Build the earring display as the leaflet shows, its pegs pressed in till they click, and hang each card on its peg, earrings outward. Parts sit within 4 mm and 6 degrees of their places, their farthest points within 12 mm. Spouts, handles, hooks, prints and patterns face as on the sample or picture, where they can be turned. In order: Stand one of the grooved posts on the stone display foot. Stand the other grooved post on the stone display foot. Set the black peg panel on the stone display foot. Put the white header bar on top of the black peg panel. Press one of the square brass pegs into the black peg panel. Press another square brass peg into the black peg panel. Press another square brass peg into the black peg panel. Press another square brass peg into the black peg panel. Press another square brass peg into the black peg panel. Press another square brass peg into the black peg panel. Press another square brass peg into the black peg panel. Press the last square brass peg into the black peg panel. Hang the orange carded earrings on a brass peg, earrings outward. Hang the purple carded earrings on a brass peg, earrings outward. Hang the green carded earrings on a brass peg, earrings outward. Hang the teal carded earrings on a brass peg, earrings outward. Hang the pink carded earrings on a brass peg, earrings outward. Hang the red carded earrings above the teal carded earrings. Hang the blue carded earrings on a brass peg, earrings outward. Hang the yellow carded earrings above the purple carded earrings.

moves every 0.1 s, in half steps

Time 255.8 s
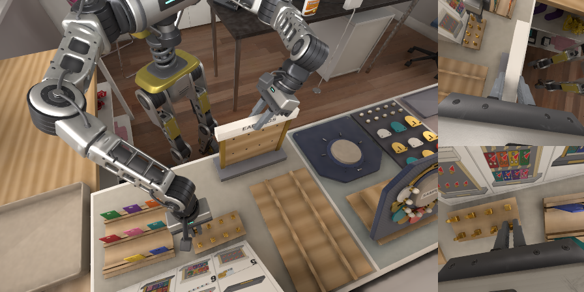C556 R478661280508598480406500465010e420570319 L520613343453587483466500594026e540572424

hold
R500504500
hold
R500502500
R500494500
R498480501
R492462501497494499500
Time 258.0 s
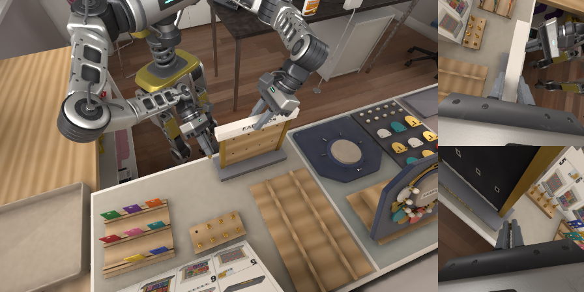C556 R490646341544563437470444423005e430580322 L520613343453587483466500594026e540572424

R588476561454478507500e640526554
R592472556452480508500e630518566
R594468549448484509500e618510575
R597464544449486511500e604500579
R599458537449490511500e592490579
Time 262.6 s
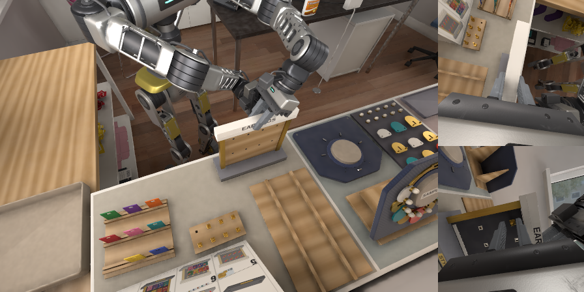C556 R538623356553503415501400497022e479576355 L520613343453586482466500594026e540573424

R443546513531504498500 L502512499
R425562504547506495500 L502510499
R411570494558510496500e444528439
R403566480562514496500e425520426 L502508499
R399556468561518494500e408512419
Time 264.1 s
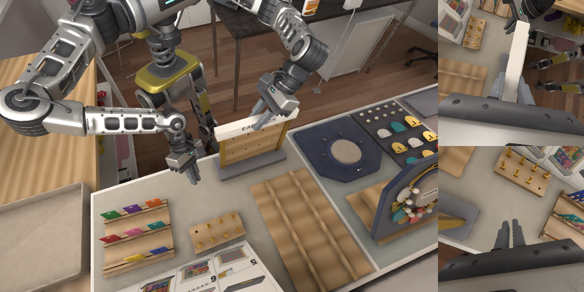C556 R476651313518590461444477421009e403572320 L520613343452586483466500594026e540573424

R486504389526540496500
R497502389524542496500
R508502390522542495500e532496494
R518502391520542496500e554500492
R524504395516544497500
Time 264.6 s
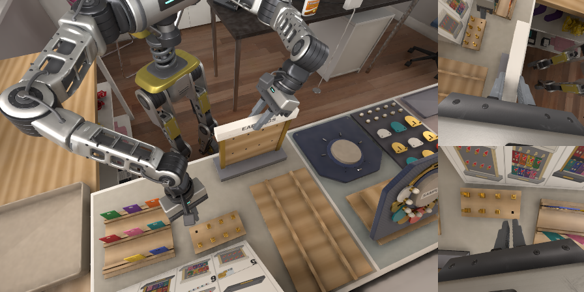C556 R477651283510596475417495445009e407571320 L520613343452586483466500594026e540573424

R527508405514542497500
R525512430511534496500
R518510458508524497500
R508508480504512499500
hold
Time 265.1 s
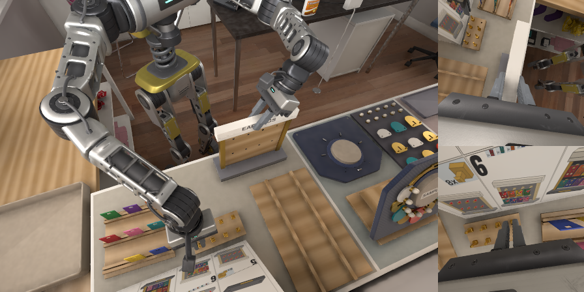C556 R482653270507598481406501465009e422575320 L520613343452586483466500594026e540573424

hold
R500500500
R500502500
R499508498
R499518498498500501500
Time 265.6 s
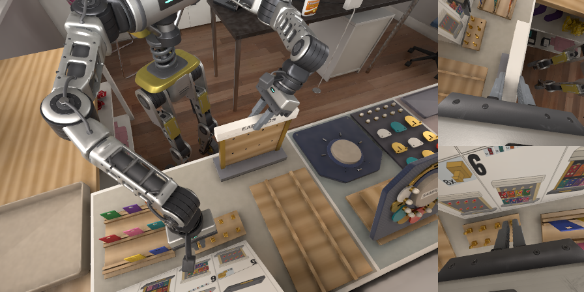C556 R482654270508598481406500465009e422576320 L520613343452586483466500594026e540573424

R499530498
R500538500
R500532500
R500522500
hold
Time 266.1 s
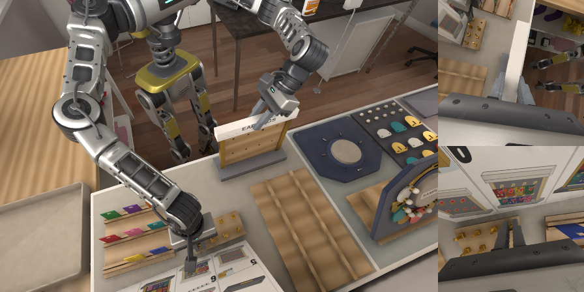C556 R481661270507598480406500465009e424579321 L520613343452586483466500594026e540573424

R502504499500500500491
hold
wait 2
R500502500
R500494500
R498480501
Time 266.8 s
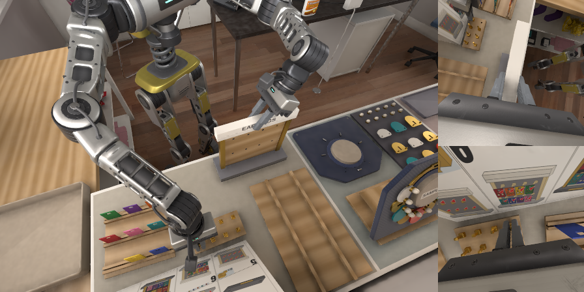C556 R481660270507598480406500465005e424579321 L520613343452586483466500594026e540573424

R493460504499494503500
R484448516495484504500e460460488
R473454540492472507500
R467466566491464509500
R468480587489458510500
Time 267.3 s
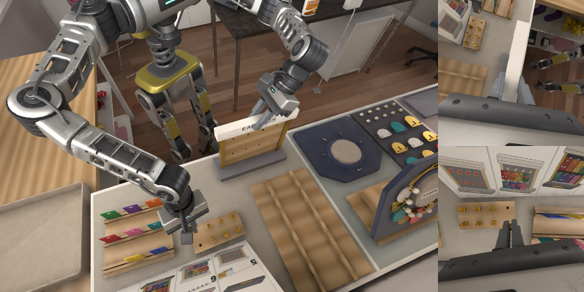C556 R475649281507596475417492445005e411571319 L520613343452586483466500594026e540573424

R474490599486456509500
R485498606486456509500
R495502607484456509500
R506504608482458508500
R514504607479458507500e514504497
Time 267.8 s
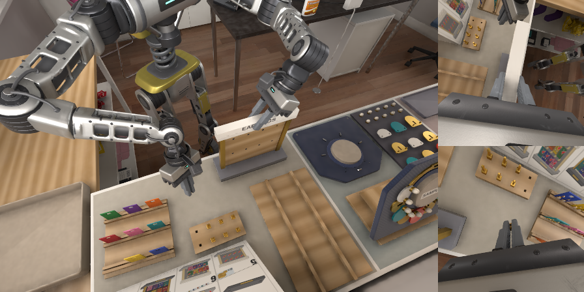C556 R473648309512592463445475420005e401570321 L520613343452586483466500594026e540573424

R526506603477458506500e538508494
R537508599474460504500e561518492
R547508596472462503500e580528494
R556508591467462503500e604536503
R566508584462464500500e623540514
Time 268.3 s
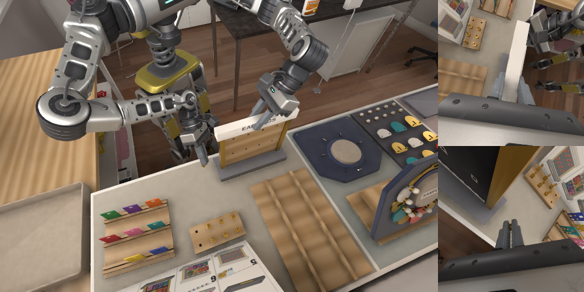C556 R485650335526580446478450416005e419575320 L520613343452586483466500594026e540573424

R575508578460466499500e635544531
R585506571456468500500e636546548
R591504565451470499500e633546565
R595502557449474498500e625540579
R599498551447478499500e614532589
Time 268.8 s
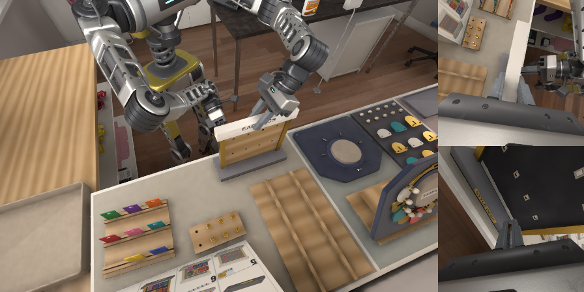C556 R509651352544551426497418442005e454587333 L520613343452586483466500594026e540573424

R603494544443480500500e600528597
R605488537441484499500e584524601
R602478527442488498500
R595468519445492499500e544524582
R568470509458496499500e518528553
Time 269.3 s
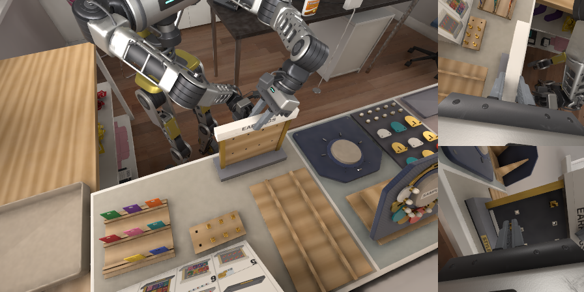C556 R533646359552511415500401487005e475594359 L520613343453586483466500594026e540573424

R541478503473498501500e506522530
R518488498487498500500e501508510
R506496498496500501500e498504501
R501500497e497504499
hold
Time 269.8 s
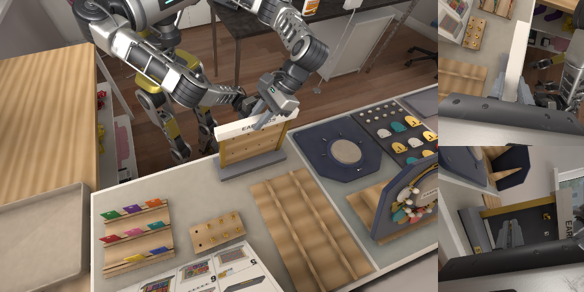C556 R538643360553500415501400500005e475597362 L520613343452586483466500594026e540573424

R501502497
R503502491 L502512499
R506502481 L502514499
R508502479e490506489 L500518500
R508502480e487510487 L500520500
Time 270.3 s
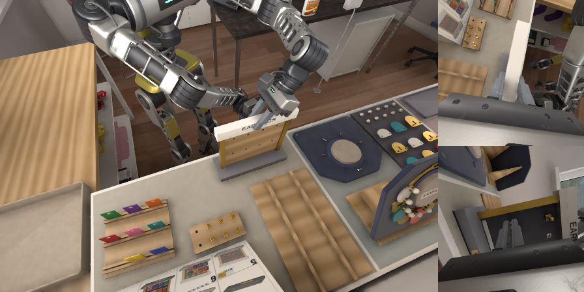C556 R539643357553500415501400500005e475597361 L520613343453586483466500594026e540573424

R507502483e490508489 L500524500
R505502484e490506489 L500526500502498499500
R506502479e490506489 L501526502502496499500
R506500473e489504487 L501526502504494499500
R507500470 L499526503
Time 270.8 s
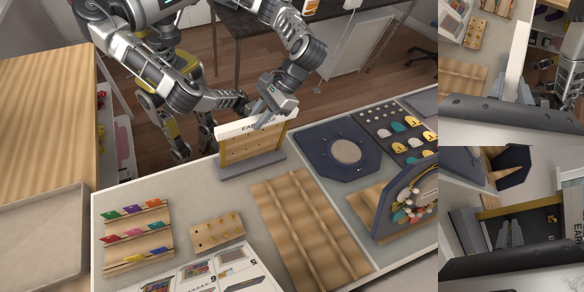C556 R541643354554500416501400500005e472599359 L520613343453586482465501594026e540573424

R506500468 L499526503504492501500
L499526503504494501500
R504502475 L501526502504496501500
R502502487 L502526499504500499500
R499502498 L501526497502502499500
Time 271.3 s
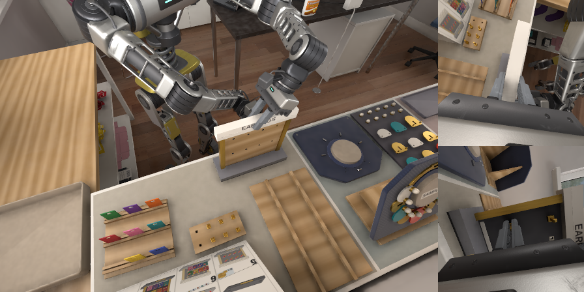C556 R541643354553500415500400500005e472599358 L520613343453586482465501594026e540573424

R498502501
hold
R500502500
R500502500500500500500
R500502500500500500517
hold
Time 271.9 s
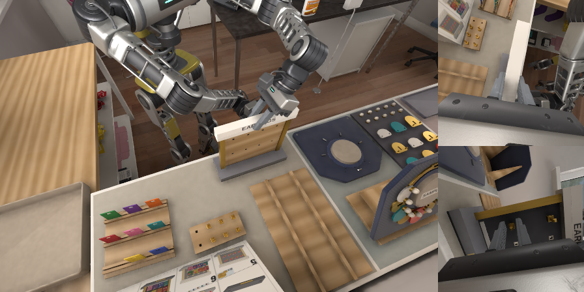C556 R540643354553500415500400500022e472600359 L520613343453586482465501594026e540573424

hold
hold
hold
R492504503 L502522499
R482506508504500499500 L502520499
R458520514516500497500 L502516499
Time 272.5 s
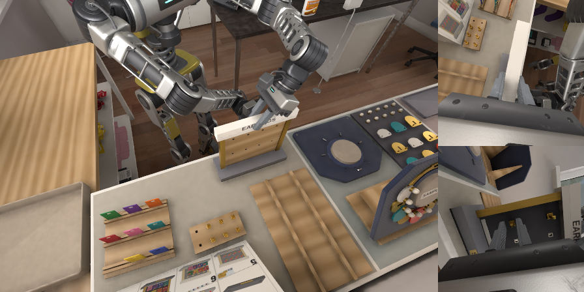C556 R539643355553500415500400500022e471600358 L520613343453586482466501594026e540573424

R437534513529500492500 L502512499
R414542501545502489500e448512444 L502510499
R399540487556504485500e428504423
R389526471563508485500e407496411 L502508499
R388516461563510485487e389484408
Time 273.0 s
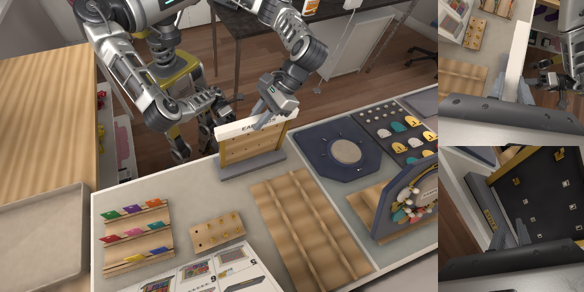C556 R515652355552531421489410458022e455602342 L520613343453586482466500594026e540573424

R393508449561516486500e376472413
R398502439559520489500e365458423
R405496428556524492500e356444434
R413492422554526492500e351432451
R424492411551530494500e359426469
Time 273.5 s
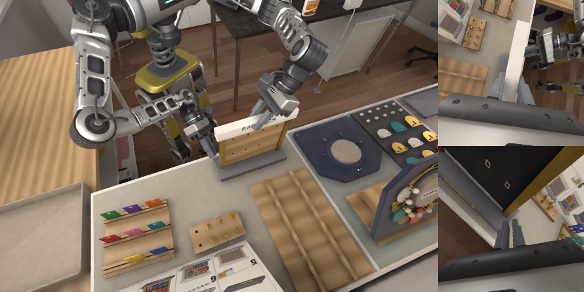C556 R488652338544565438470445422009e418590323 L520613343453586482466500594026e540573424

R436492403549534494500e374426487
R449492397547538495500
R461490391544540498500
R479492387540544499500
R496494386538546500500
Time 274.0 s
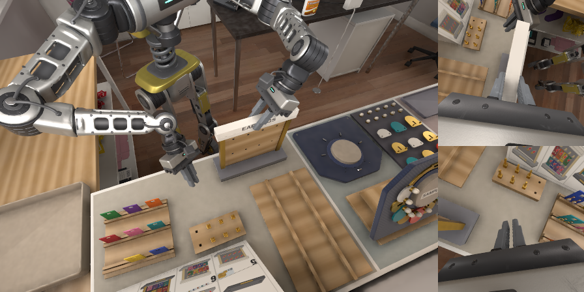C556 R475650311528585456439480423009e395575323 L520613343453586482466500594026e540573424

R511500389536548501500
R526504394534548501500
R542510410533550504500e590506485
R550516429529548505500e604512491
R546518460520538504500e588516498
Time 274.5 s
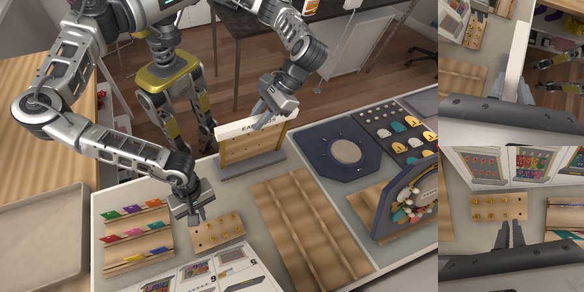C556 R483651285511596476411499454009e412575320 L520613343453586482465500594026e540573424

R531518485512526504500e560514503
R514512497505514503500e530506501
hold
hold
hold
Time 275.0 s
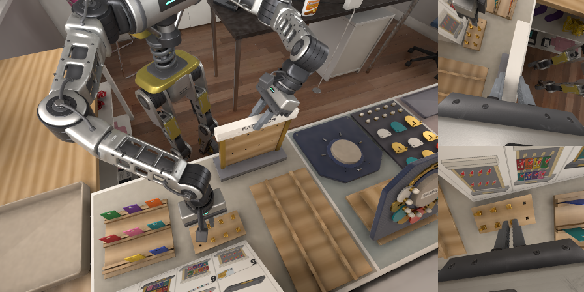C556 R487653283507598481406500465009e420577320 L520613343453586482465500594026e540573424

R500512500
R500522500
R500532500
R501538497
R499532498
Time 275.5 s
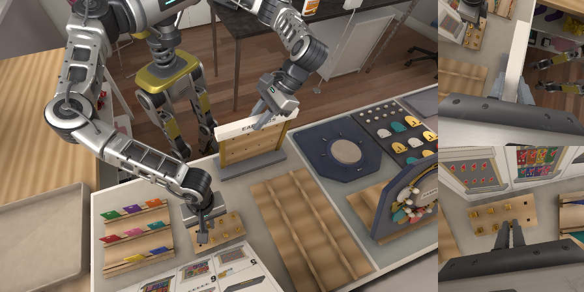C556 R487659283507598481406500465009e422580320 L520613343453586482465500594026e540573424

R500520500
R500510500
R502506499500500500491
hold
hold
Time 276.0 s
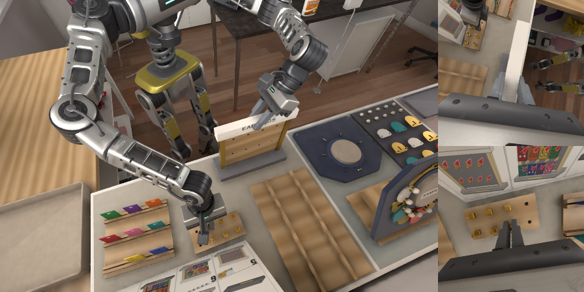C556 R487661283508598480406500465005e422581321 L520613343453586482465501594026e540573424

hold
R500504500
R500496500
R498484501
R495464504496494499500
R487456511491484497500
R472464528482470496500
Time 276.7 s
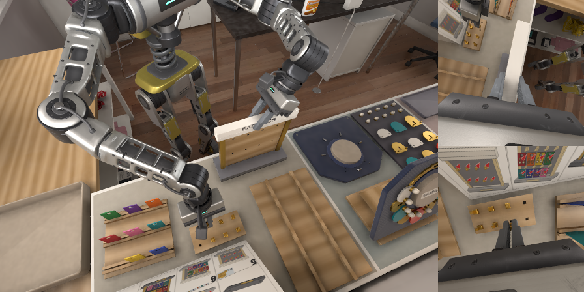C556 R486655284509597477408500460005e417577320 L520613343453586482465500594026e540573424

R461476549473458494500
R462488570468452494500
R468494587466450494500
R478496598463450496500
R487494601459452497500e468504511
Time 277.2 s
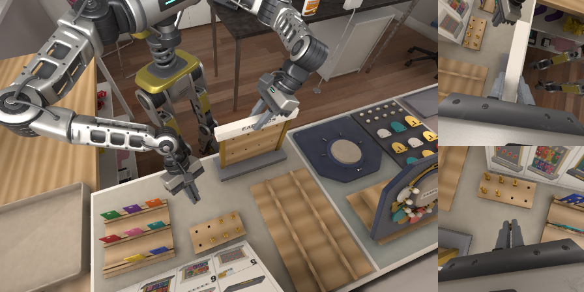C556 R477651303528586457433486427005e396575322 L520613343453586482465500594026e540573424

R498492602458456499500
R510490600456458502500
R524488597454462502500
R536486596453466503500
R549482589451470504500e602560502
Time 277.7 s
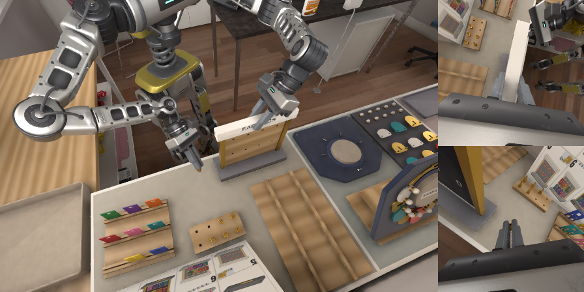C556 R480648330546565440462453420005e403584323 L520613343453586482465500594026e540573424

R561478583449472506500e622560512
R571474573448478509500e635558525
R579472566448482509500e637550539
R586468556447486511500e634534548
R590464548446490514500e626518555
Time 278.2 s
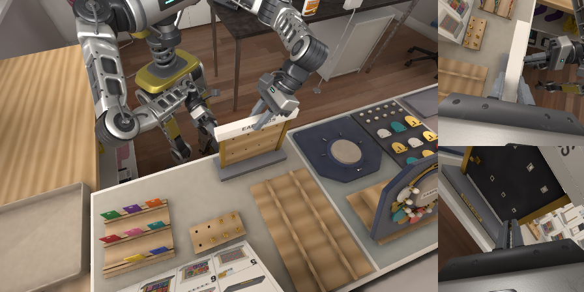C556 R500641349555537425482418446005e437597330 L520613343453586482465500594026e540573424

R593458539446494514500e595526559
R594452528446496516500e558542559
R585446516449500517500e538538551
R576442506454502515500e537516541
R555452501466502511500e531498523
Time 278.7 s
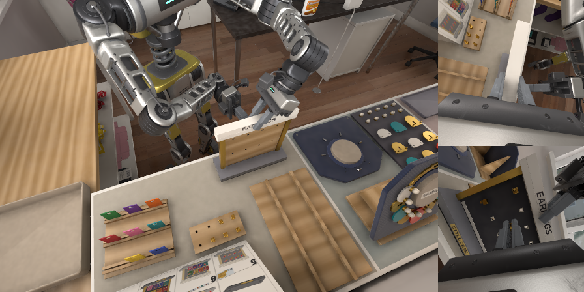C556 R521629356554509416495401487005e455604344 L520613343453586482465500594026e540573424

R533466497480502509500e521494512
R516482497491500505500
hold
hold
hold
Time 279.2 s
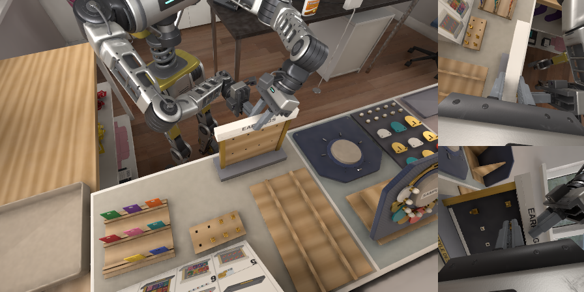C556 R527623355553501415501400500005e458603345 L520613343453586482465500594026e540573424

R501502491 L503510501
R505502484e487506494 L503512501
R506500479502500499500e483510493 L502516499
R504502482e484510495 L502518499
R505500484e486508496 L501520502502500499500
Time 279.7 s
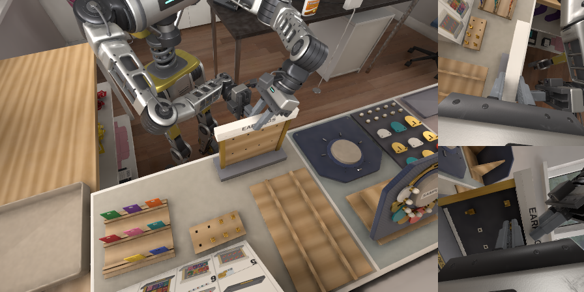C556 R528623352553501415500400499005e455605344 L520613343453586482465501594026e540573424

R507502483e486508496
R506500479e485506494 L499522504504500499500
R506502473e485504492 L498522507506498500500
R506502468e489500491 L497522509
R506502466 L497522511
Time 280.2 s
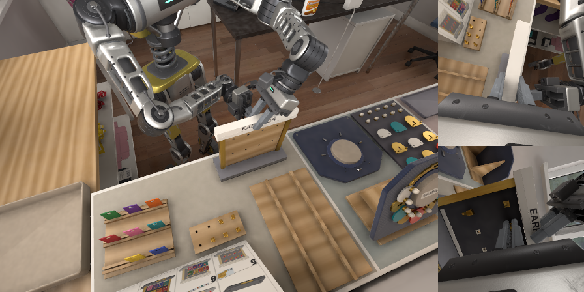C556 R529622350554501416500400499005e452606344 L520613343453586482465501594026e540573424

R504502469
R504502475 L499522509
R502502487e495510504 L499522504506500500500
R498502501e491520511 L500522500504500499500
R499502503e493516511 L502522499
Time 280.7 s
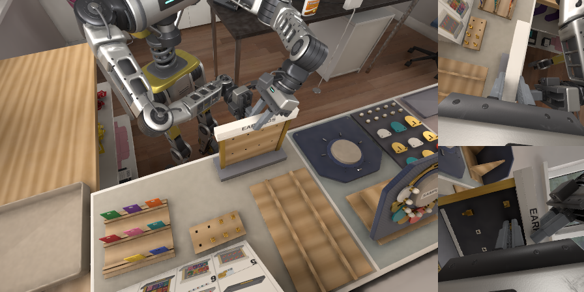C556 R529622350553501415500400499005e451609345 L520613343453586482466501594026e540573424

R499502503
hold
hold
R498502501500500500517
hold
hold
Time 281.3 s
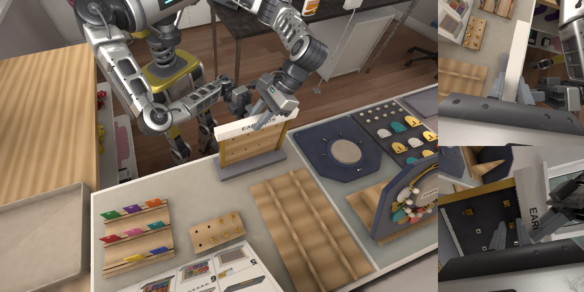C556 R528622350553501415500400500022e450609345 L520613343453586482466500594026e540573424

R502502499
R499502503 L502520499
R490504508503500501500e493510504
R472516511510500499500e471528508 L502516499
R450534515523500494500e443548513 L502514499
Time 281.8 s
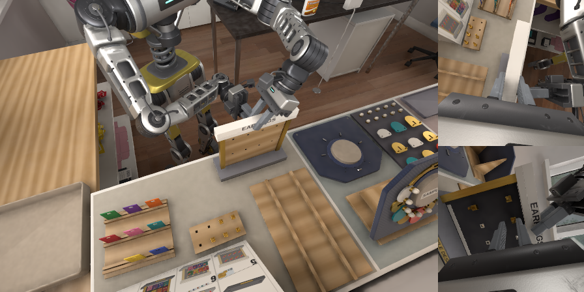C556 R524625352553505415499400494022e448612346 L520613343453586482466500594026e540573424

R429554509537502490500e409562518 L502510499
R415566497551502487500e387552508
R403566480561506486500
R398558465563510485500
R399550451561514486487
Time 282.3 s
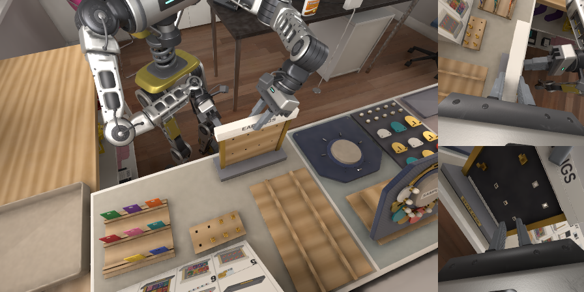C556 R499640348552539424486416447022e419621346 L520613343453586482466500594026e540573424

R405544437559518489500e379450458
R413538423556522490500e388430455
R424530411554524492500e401416457
R436524403552528493500e420412463
R451520396551532496500e444416470
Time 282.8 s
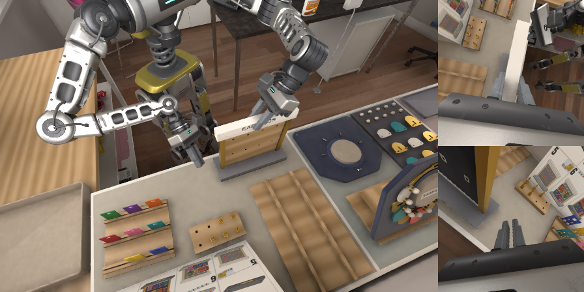C556 R480648329543567440467450420009e390603335 L520613343453586482466500594026e540573424

R465516389547536497500
R480510384546540498500
R496508386544542498500
R508506386540544499500
R522506389536546501500
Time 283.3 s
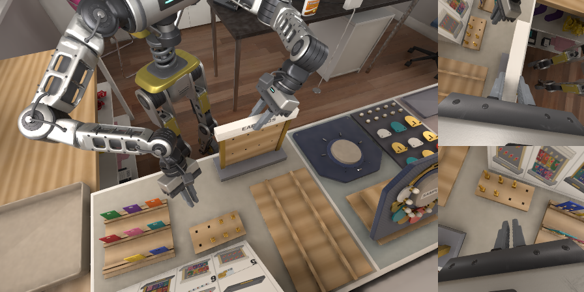C556 R476651295524589460433486427009e391594330 L520613343453586482465500594026e540573424

R534504392534548501500
R542504406530548503500
R549508425527546504500
R549512446523540505500
R542512469516532505500
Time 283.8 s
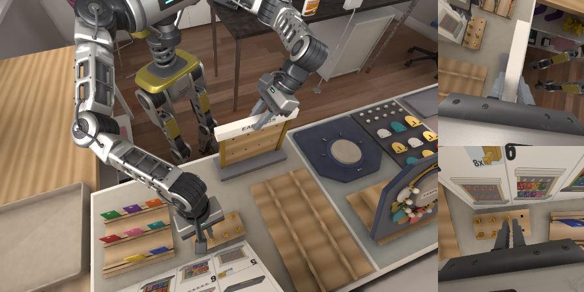C556 R488652275510597478409500458009e420598327 L520613343453586483465500594026e540573424

R532510487510522505500
R516508497505512503500
hold
R499502498
hold
hold
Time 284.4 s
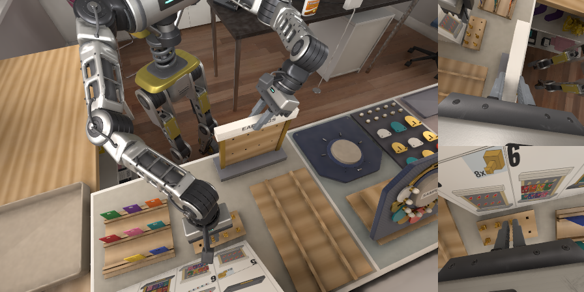C556 R491653274507598481406500466009e430596328 L520613343453586483465500594026e540573424

R502510499
R501520497498498501500
R499534498
R499538498
R500532500
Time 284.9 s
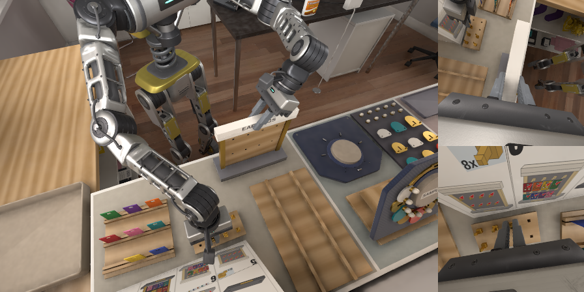C556 R491660273507598480406500465009e431598329 L520613343453586483465500594026e540573424

R500522500
hold
R501506497500500500491
L502508499
R500506500
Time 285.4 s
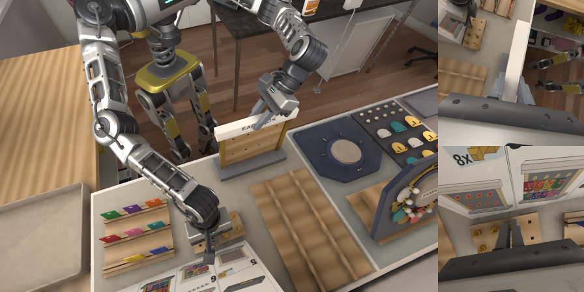C556 R491661273507598480406500465005e431599329 L520613343453586482465500594026e540573424

hold
R500504500
R500496500
R498484501
R492462501496494499500
R482450504491486499500e446488484
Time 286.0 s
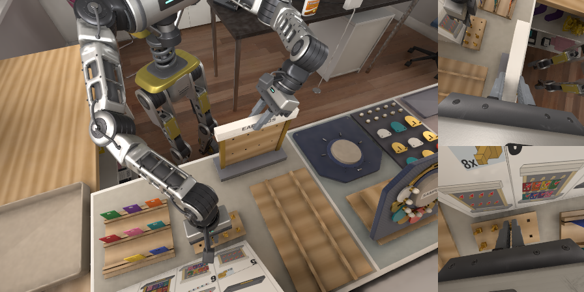C556 R490657274508597479407500463005e428598328 L520613343453586483466500594026e540573424

R465458520487474498500
R454470539482464497500
R452482564476456497500
R457490586472454497500
R464498601470454499500
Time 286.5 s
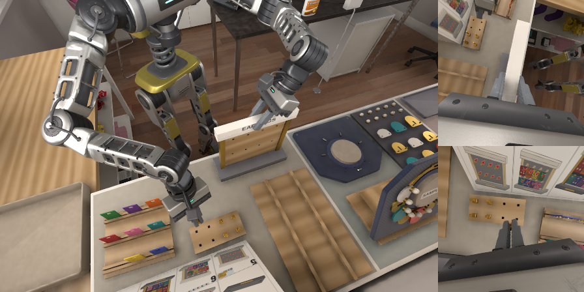C556 R480650284518592466421493439005e400596328 L520613343453586483466500594026e540573424

R474500606468454500500
R487504608466456501500
R499508610465458501500
R511510610461460503500
R523510606459464503500
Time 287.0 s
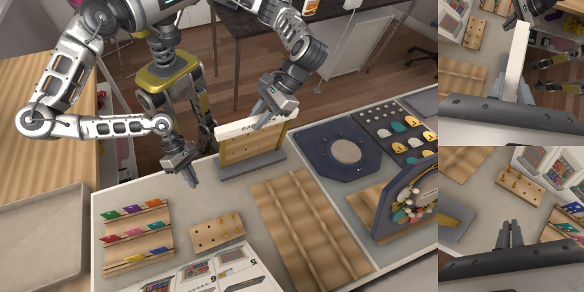C556 R476650316536577447454465418005e387596333 L520613343453586483466500594026e540573424

R536508602455468504500e535568524
R547508598451470506500
R561508589449472506500
R571508582448476509500
R583504573446480509500
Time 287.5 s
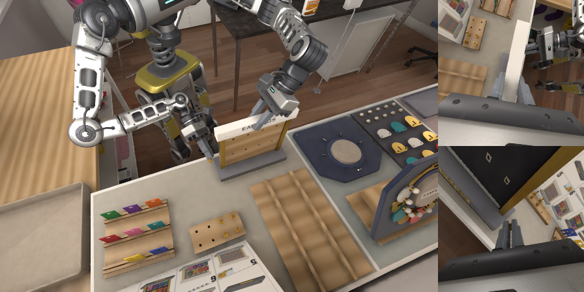C556 R488653339547555432477433430005e402617343 L520613343453586483466500594026e540573424

R592500566444482510500e607556551
R598494554442486511500e615538548
R605486543442490511500
R603474531443494513500
R595462519446496514500
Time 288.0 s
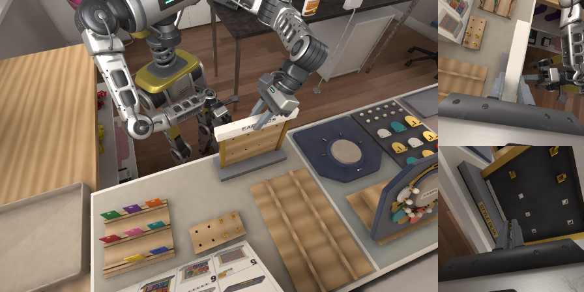C556 R514651354553520418492404472005e432627356 L520613343453586483466500594026e540573424

R570462506458498512500
R542470501473500507500
R520482497486500503500
hold
hold
